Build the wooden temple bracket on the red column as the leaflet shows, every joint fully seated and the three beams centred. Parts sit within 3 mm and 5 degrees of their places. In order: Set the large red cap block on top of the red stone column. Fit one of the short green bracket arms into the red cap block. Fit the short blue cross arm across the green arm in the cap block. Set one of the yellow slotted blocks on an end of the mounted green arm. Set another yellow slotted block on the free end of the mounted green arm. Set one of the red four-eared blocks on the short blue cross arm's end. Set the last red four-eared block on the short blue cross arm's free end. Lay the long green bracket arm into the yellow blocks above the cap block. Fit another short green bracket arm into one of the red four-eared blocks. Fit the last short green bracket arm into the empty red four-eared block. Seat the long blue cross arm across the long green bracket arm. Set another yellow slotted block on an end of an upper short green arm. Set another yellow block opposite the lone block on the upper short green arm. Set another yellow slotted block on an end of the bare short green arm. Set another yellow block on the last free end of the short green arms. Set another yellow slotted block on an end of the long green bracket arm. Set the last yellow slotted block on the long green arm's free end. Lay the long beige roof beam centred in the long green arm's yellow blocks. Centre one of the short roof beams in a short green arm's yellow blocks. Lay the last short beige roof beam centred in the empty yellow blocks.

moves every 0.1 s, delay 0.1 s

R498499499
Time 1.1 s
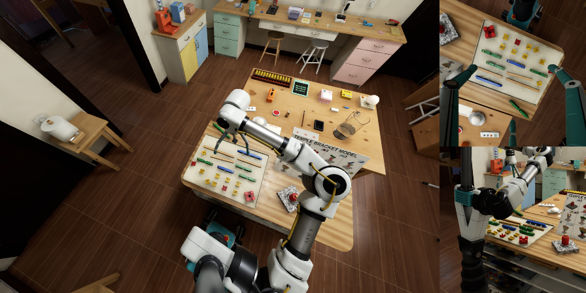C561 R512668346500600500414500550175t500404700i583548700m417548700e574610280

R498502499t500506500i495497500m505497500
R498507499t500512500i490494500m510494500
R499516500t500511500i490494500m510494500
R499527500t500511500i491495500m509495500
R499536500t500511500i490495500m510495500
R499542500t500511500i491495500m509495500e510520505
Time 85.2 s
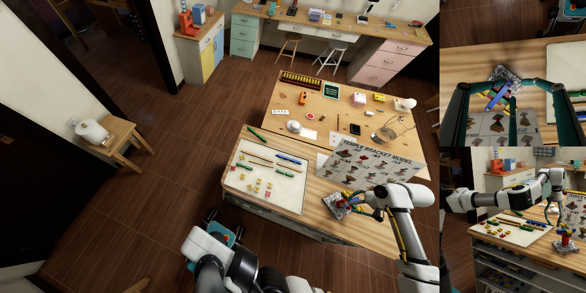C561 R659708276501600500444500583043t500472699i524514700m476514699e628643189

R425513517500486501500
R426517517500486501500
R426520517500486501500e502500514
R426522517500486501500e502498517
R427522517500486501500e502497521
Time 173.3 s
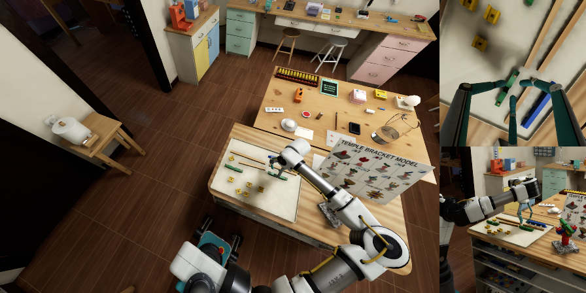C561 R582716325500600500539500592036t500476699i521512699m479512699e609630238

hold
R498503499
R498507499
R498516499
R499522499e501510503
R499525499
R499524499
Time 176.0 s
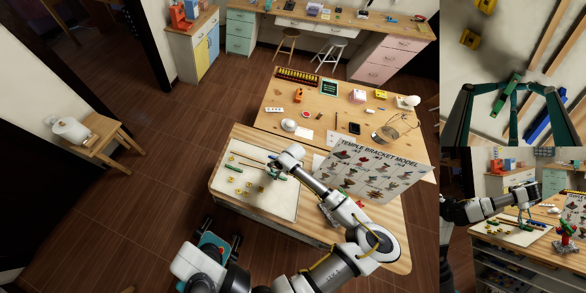C561 R582727325500600500539500592011t500481699i506506697m494506698e610635239

Rt500510497i499494499
Rt500509498i494494498m507493497
hold
hold
hold
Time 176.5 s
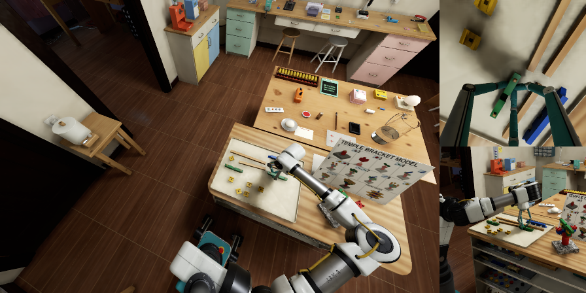C561 R582727325500600500539500592010t500481699i506506698m495505698e610635239

R498496499
R498491499
R498481499
R499472500
R499469500
R499471500
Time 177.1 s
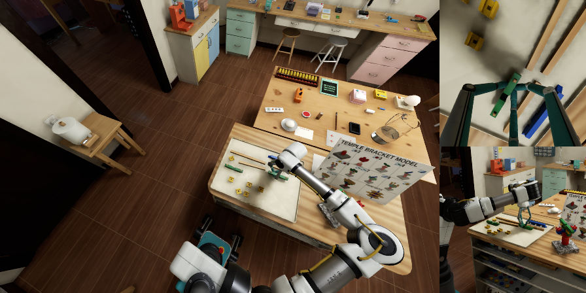C561 R582722325500600500539500592010t500481699i506506698m495505698e610633238

R499481499
hold
hold
hold
hold
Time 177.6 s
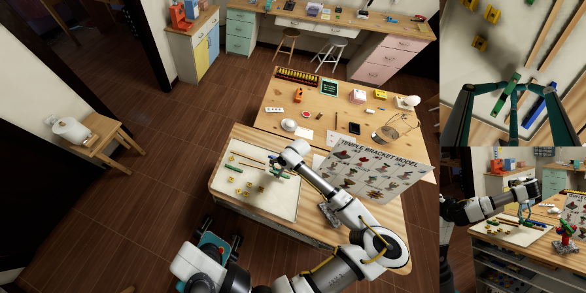C561 R582717325500600500539500592010t500481699i506506698m495505698e610630238

R502493497t500510497i495494497m505493497e500496498
R506486494500502500500
R515475486499505500500
R524465479499509500500t500509497i495495497m507493497
R533457472498512500500
R538452468498513500500e511484464
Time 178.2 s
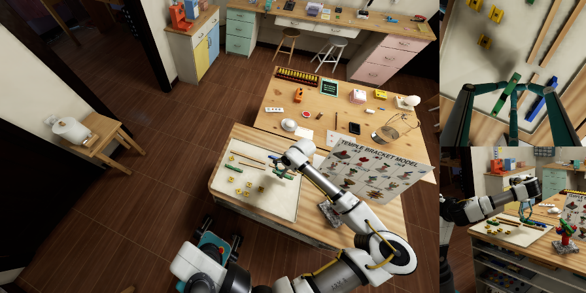C561 R587709321500600500544500590010t500481699i506506697m496505698e612626231

R540449466498514500500e509483464
R541449466498514500500e508485465
R541449465498515500500e507487465
R542450465498515500500e505487467
R544456463498515500500
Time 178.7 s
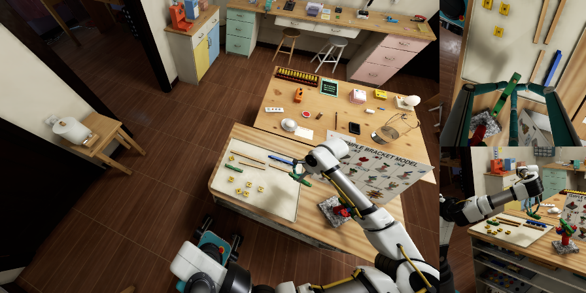C561 R603691309499600498560502580010t500481699i506506697m496505698e615621217

R547464461498516500500
R550476458497517500500
R553486456497518500500e508506466
R555493454497519500500e508509466
R556497454498520500500e508511467
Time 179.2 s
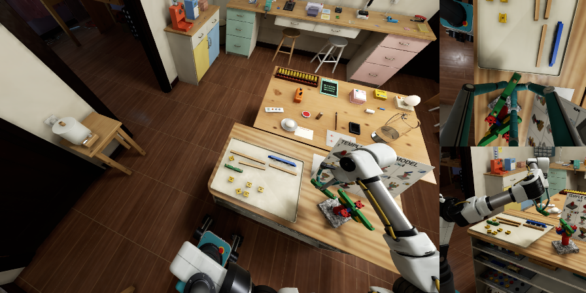C561 R622680293498600495576505565010t500481699i506506697m496505698e617620203

R557498453498520500500e507512469
R555500454498519500500e506512472
R549504460498516500500
R539510467498513500500
R526518478499509500500
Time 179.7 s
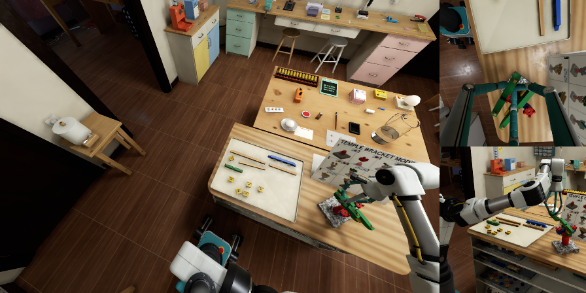C561 R642681276495600494590507544010t500481699i506506697m496505698e619625193

R514524487499506500500
R505523494
R501518497
R499510499
hold
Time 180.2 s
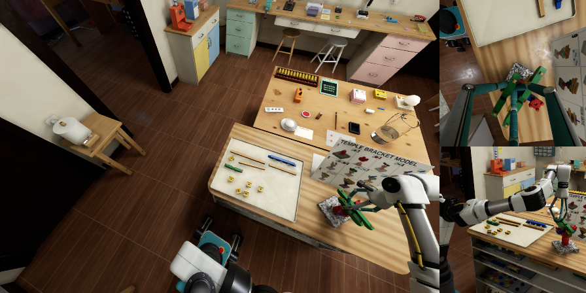C561 R648689272495600493592507538010t500481699i506506697m496505698e620629190

hold
hold
hold
R498500500499500499500
R497501500
R497502500498500499500
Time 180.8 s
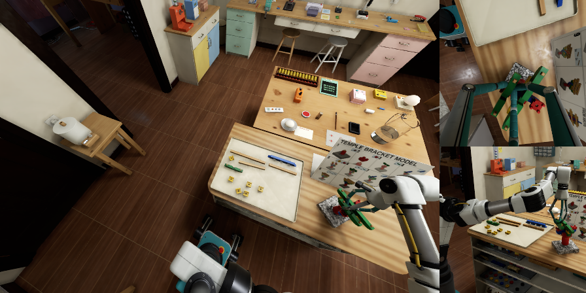C561 R648690272495600493592507538010t500481699i506506697m496505698e620629190

R497502500498500499500
R498502500498501499500
R498502500
R498503500
R498503499
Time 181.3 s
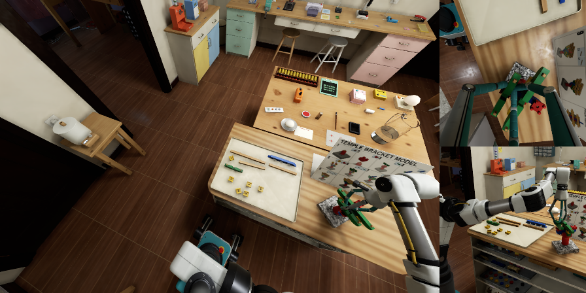C561 R648691272496599491593507537010t500481699i506506697m496505698e620629191

R498503499
R498502499
R498501500
hold
hold
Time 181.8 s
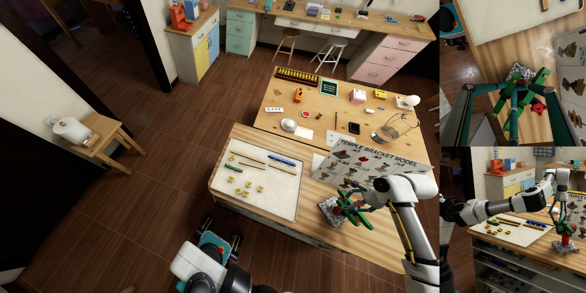C561 R647693272496599491593507537010t500481699i506506697m496506698e621630191

hold
R499499499i495495498m506492496
R499500499
R499501499
hold
R499501500
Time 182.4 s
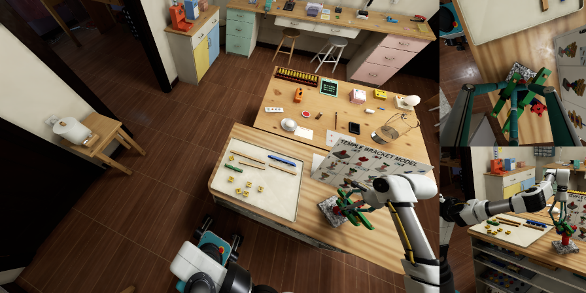C561 R648693272496599491593507537010t500481699i506506697m496505698e621630191

Rt500507498i496496498m505494497
Rt500502499i499499499m502498499
Rt500499500i501500500m499500500
Rt500499500i501501500m499501500
Rt500499500i502501500m498501500
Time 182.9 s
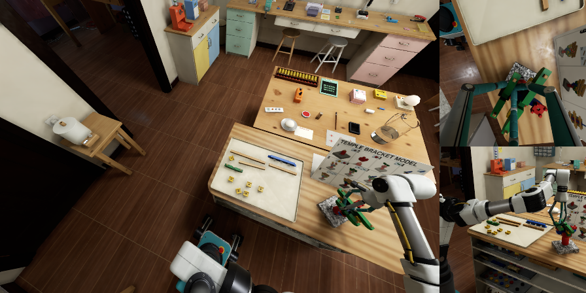C561 R648694272496599491593507537012t500479699i507506697m495506698e621630191

Rt500498500i502501500m498501500
Rt500495500i506503501m494503501
Rt500496500i509504501m489504501
Rt500499500i508503501m489504501
Rt500502500i505502501m489503502
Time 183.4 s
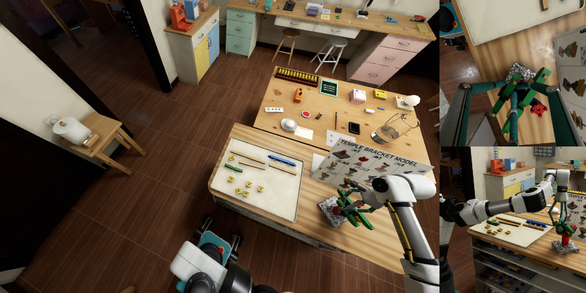C561 R648694272496599491593507537026t500474699i515510698m488509698e621630191

R498498499t500503500i503501501m491503502
R498496499m498501501
R498491499501499499500m501500500
R498482499504499498500e499496494
R498473499506500497500e498494489
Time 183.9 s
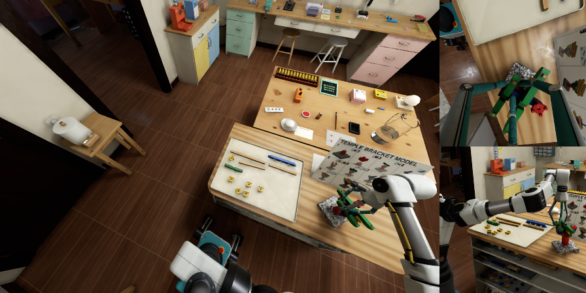C561 R648693272496599491593507537033t500477699i519511699m480512700e621630191

R498470498508500497500
R497472498507500497500
R498481498505500498500
R498489499503500499500
hold
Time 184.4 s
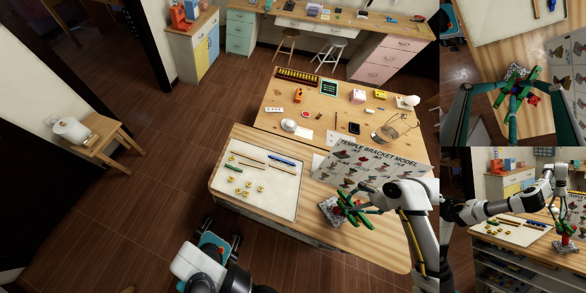C561 R648684272500600499593500537033t500477699i519511699m480512700e620628185

hold
hold
hold
R492499503500499500500t500498500i502501500m499501500
R483499507500498500500
R467499515500495500500
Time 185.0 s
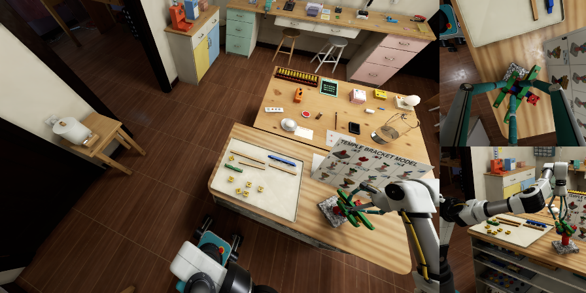C561 R647683272500600500593500537033t500477699i519512699m480512700e620628185

R453499522500492500500e499494513
R441500528500490500500e498491517
R435500531500489500500e497488522
R431503532500489500500e496487525
R430506532500489500500
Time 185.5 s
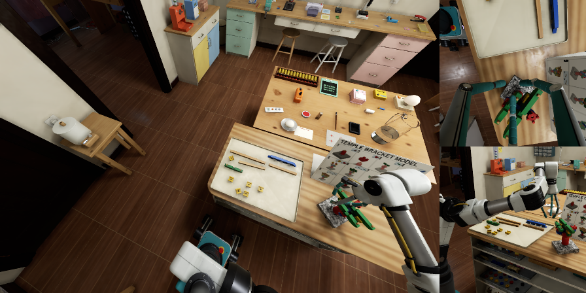C561 R628683281500600500588500548036t500475699i521512699m479512700e619624192

R430511533500489500500
R430514533500489501500
R431516533500488501500e493491538
R431516532500489501500
R431517532500489500500
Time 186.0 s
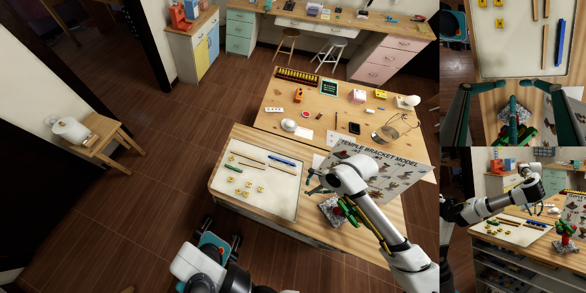C561 R605687293501600500581500559036t500475699i521512699m479512700e617620202

R431517532501489500500
R431518532501488500500e486497548
R431518532501488501500e483497550
R431518532500489501500e479497553
R431517533500489501500e477499552
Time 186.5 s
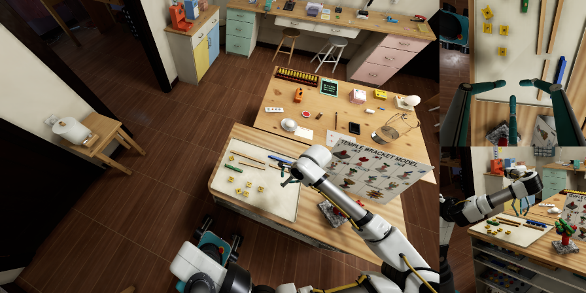C561 R580695306501600500571500571036t500475699i521512699m479512700e612618220

R431518533500489501500e474502555
R431518532501489500500e472503555
R430517532501489500500e469504553
R431518531501488500500e465507553
R431518533501488501500e463510552
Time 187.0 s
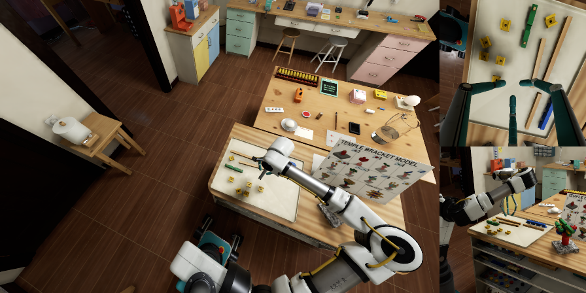C561 R552703320501600500559500581036t500475699i521512699m479512700e599617246

R432517533500488501500e458511552
R431517532501489500500e455512550
R432518532501489500500e453515548
R437519529501490500500e456517542
R445520525500491500500e460519536
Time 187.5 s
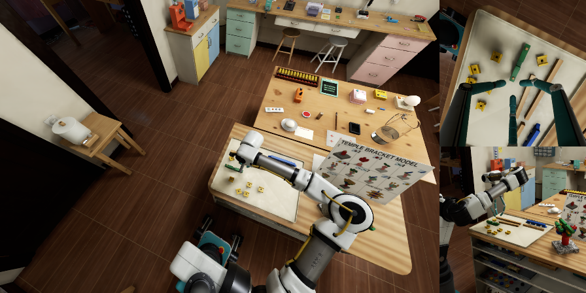C561 R529709331501600500547500588036t500475699i521512699m479512700e586620262

R460518518e470514525
R474515511501496501500
R487509505501498501500
hold
hold
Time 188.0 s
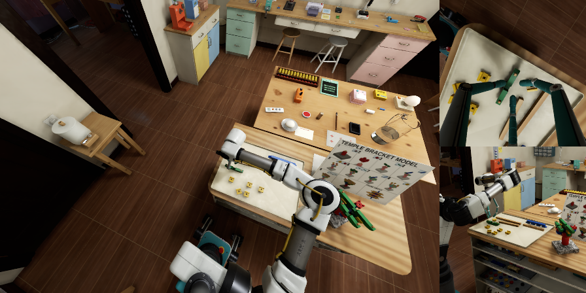C561 R514716338500600500539500592036t500475699i521512699m479512700e575625271

hold
hold
R498503499
R498507499
R498516499
R498522499
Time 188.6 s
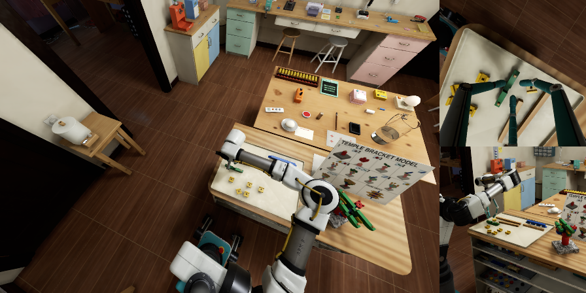C561 R514717338500600500539500592036t500475699i521512699m479512700e575626272

R499525499
R499524500
R499518500
R499512500
hold
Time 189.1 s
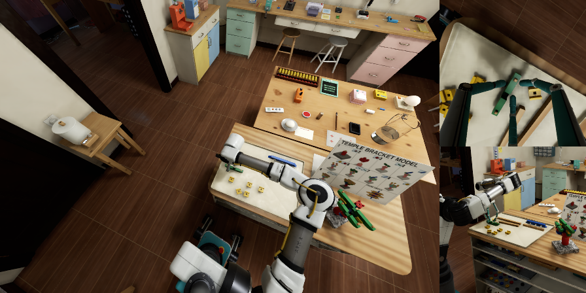C561 R514726338500600500539500592036t500475699i521512699m479512700e575630273

hold
hold
Rt500502500i498499500m503498500
Rt500504500i496497500m504497500
Rm504497500
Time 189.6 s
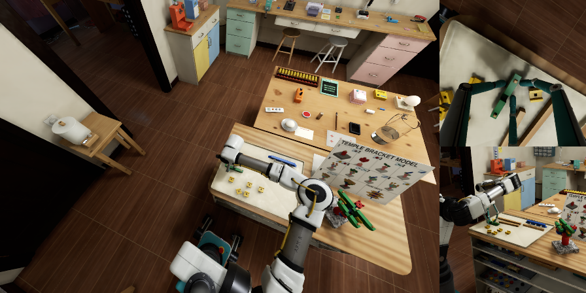C561 R514727338500600500539500592033t500477699i520512699m481511700e575631273

Rt500504500i496498500m505497500
Rt500504500i496498500m505498500
Rt500504500i496498500m505497500
Rt500499500i496498500m505497500
Ri496497500m500499500
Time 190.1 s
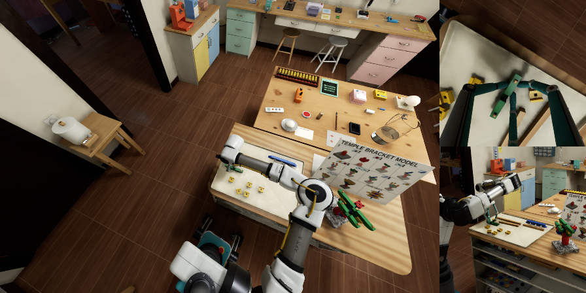C561 R514727338500600500539500592021t500482699i514509699m487508700e575631273

Ri496497500
Ri496497500
Ri499499500m501499500
Rt500505499i496497498m507496498
Rt500509497i491494495m512493495
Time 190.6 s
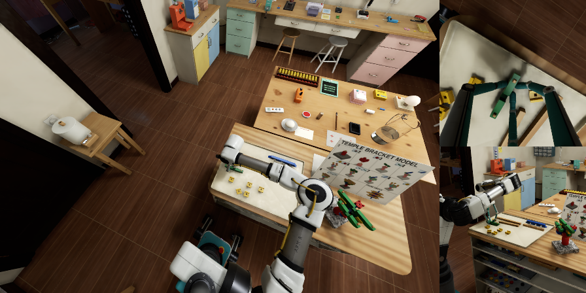C561 R514727338500600500539500592018t500479699i509506700m488507700e575631273

Rt500510497i490493495m511493495
Rt500511497i493493497m506493497
Ri495492498m503493498
Rt500509498i492493497m507494497
hold
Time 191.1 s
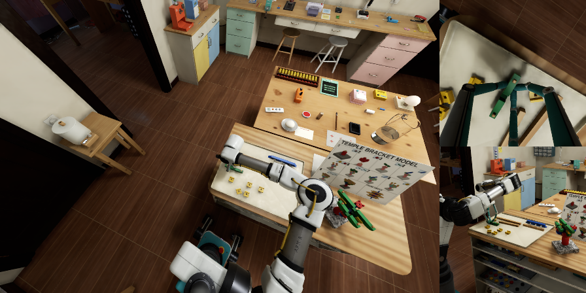C561 R514727338500600500539500592010t500481699i505505698m494505698e575631273

hold
R499496499
R499492499
R498482499
R498473499e498486497
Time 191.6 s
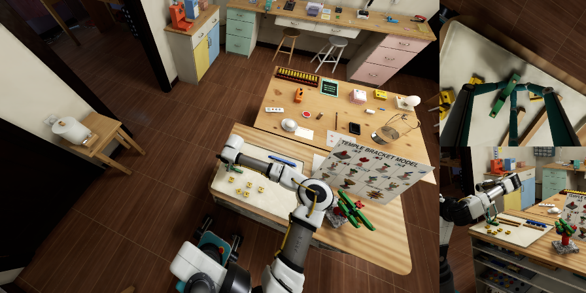C561 R514726338500600500539500592010t500481699i504505698m495505698e575630273

R499469500
R499472500
R499481500
R499489500
hold
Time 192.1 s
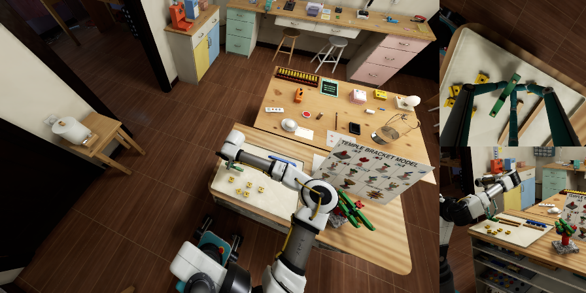C561 R514717338500600500539500592010t500481699i504505698m495505698e575626272

hold
Rt500510497i494493497m507494497
hold
R500499499
R504496497
R511492495500501499500
